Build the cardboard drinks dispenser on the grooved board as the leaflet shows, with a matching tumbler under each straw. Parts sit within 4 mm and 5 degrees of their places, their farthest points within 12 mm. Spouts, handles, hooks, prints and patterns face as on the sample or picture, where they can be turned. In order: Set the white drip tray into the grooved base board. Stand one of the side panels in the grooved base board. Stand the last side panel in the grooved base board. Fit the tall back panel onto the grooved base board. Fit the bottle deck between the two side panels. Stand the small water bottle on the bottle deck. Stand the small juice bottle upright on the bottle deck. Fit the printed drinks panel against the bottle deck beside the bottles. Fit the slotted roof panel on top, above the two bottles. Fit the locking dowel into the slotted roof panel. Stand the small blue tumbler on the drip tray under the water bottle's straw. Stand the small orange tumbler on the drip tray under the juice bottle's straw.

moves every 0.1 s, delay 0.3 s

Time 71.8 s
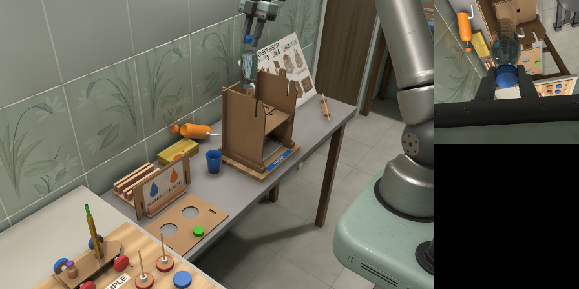C535 R520616541478596480568500427030e587548481

R497529498500483500500
R496525499500486500500
R497517499500490500500
R499508500500494500500
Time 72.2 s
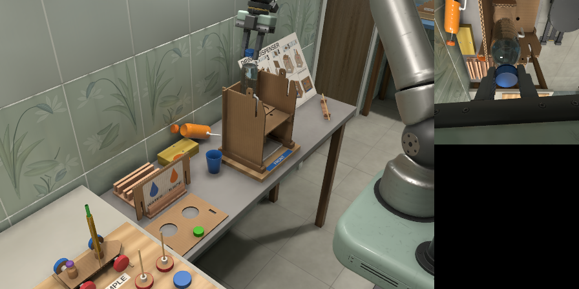C535 R520627540485596475586500449030e586553486

R500502500
hold
hold
hold
